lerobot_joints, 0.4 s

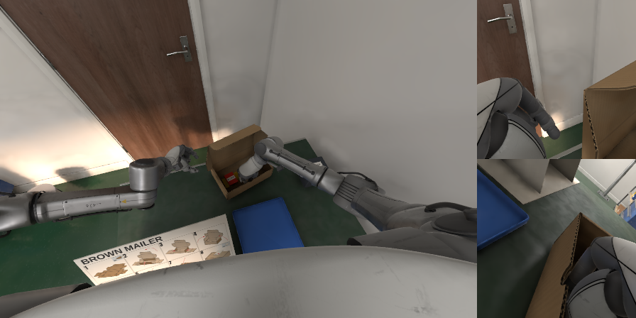R joints 25 26 -45 82 74 -69 -75, 498 -110 19, -1 2 -100, -30 95 2, 0, tips 18 45 134, 18 55 135, 7 48 68, -11 47 61. L joints 40 55 -87 116 -10 -43 124, 526 98 199, 5 -51 -86, -100 -1 -5, 26, tips 14 -22 134, 17 -81 135, 6 -47 80, -11 -43 71. Torso joints 927. Base. Head -9 57. Camera 119 -10 832, 53 -8 -84, -15 -99 0
{"right_j1.pos": 25.4, "right_j2.pos": 26.2, "right_j3.pos": -45.5, "right_j4.pos": 81.6, "right_j5.pos": 73.9, "right_j6.pos": -68.9, "right_j7.pos": -75.1, "right_grip.pos": 0, "right_thumb_x.pos": 17.6, "right_thumb_y.pos": 44.8, "right_thumb_z.pos": 134.0, "right_index_x.pos": 18.3, "right_index_y.pos": 54.7, "right_index_z.pos": 135.5, "right_middle_x.pos": 6.7, "right_middle_y.pos": 48.4, "right_middle_z.pos": 68.1, "right_ring_x.pos": -11.0, "right_ring_y.pos": 46.8, "right_ring_z.pos": 60.5, "left_j1.pos": 39.6, "left_j2.pos": 55.1, "left_j3.pos": -86.6, "left_j4.pos": 116.1, "left_j5.pos": -9.6, "left_j6.pos": -42.7, "left_j7.pos": 123.8, "left_grip.pos": 25, "left_thumb_x.pos": 13.9, "left_thumb_y.pos": -21.9, "left_thumb_z.pos": 134.1, "left_index_x.pos": 16.7, "left_index_y.pos": -80.7, "left_index_z.pos": 135.4, "left_middle_x.pos": 6.4, "left_middle_y.pos": -47.2, "left_middle_z.pos": 80.1, "left_ring_x.pos": -10.7, "left_ring_y.pos": -43.5, "left_ring_z.pos": 71.4, "t1.pos": 927.3, "forward.pos": 0.0, "left.pos": 0.0, "turn_left.pos": 0.0, "pan.pos": -8.6, "tilt.pos": 57.4}

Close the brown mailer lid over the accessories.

{"right_j1.pos": 25.2, "right_j2.pos": 25.5, "right_j3.pos": -45.5, "right_j4.pos": 79.6, "right_j5.pos": 74.7, "right_j6.pos": -68.1, "right_j7.pos": -77.0, "right_grip.pos": 0, "right_thumb_x.pos": 19.5, "right_thumb_y.pos": 66.8, "right_thumb_z.pos": 124.6, "right_index_x.pos": 22.3, "right_index_y.pos": 32.5, "right_index_z.pos": 125.1, "right_middle_x.pos": 6.7, "right_middle_y.pos": 48.3, "right_middle_z.pos": 68.1, "right_ring_x.pos": -11.0, "right_ring_y.pos": 46.9, "right_ring_z.pos": 60.4, "left_j1.pos": 46.3, "left_j2.pos": 53.1, "left_j3.pos": -88.9, "left_j4.pos": 107.5, "left_j5.pos": -9.1, "left_j6.pos": -28.4, "left_j7.pos": 117.8, "left_grip.pos": 21, "left_thumb_x.pos": 14.0, "left_thumb_y.pos": -24.3, "left_thumb_z.pos": 134.0, "left_index_x.pos": 16.2, "left_index_y.pos": -78.3, "left_index_z.pos": 135.3, "left_middle_x.pos": 6.2, "left_middle_y.pos": -47.4, "left_middle_z.pos": 79.8, "left_ring_x.pos": -10.8, "left_ring_y.pos": -42.5, "left_ring_z.pos": 71.3, "t1.pos": 925.2, "forward.pos": 0.0, "left.pos": 0.1, "turn_left.pos": 0.0, "pan.pos": -8.7, "tilt.pos": 57.3}
